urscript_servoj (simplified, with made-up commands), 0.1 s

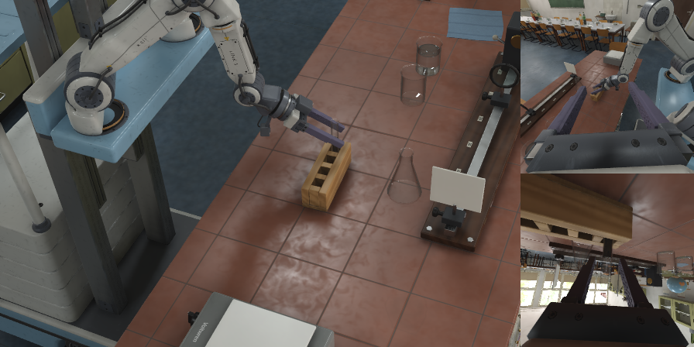R joints -30 44 125 12 -44 -3, 762 53 99, 76 28 -58, -34 94 0, 44. L joints 65 6 109 52 112 54, 528 297 453, 41 -84 -36, -89 -46 7, 80. Torso joints 760. Camera 1315 -1310 1411, -36 63 -69, 90 42 -8
right: servoj([-0.5233, 0.7703, 2.1904, 0.2052, -0.7715, -0.0480])
right: rq_move(114)
left: servoj([1.1304, 0.1080, 1.9057, 0.9000, 1.9554, 0.9346])
left: rq_move(0)
set_torso([0.760])

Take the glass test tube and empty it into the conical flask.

right: servoj([-0.5217, 0.8042, 2.1642, 0.2010, -0.7798, -0.0449])
